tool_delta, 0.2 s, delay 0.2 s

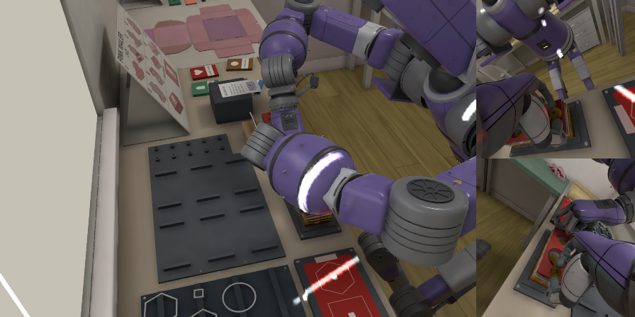R 90 666 773, 0 100 -1, 14 -1 -99, 12, tips 18 28 107, 17 66 108, 7 44 64, -10 41 57. L 119 666 644, 1 100 1, -88 2 -48, 12, tips 18 -28 107, 19 -66 109, 7 -44 64, -10 -41 57. Base. Camera 717, -4 63 77, 100 7 0

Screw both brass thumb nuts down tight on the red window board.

R501502500500501400501t499500500i500501499m500500509r500498508 L501503500500498401501t500500500i499499499m500500509r500501508 B500500500
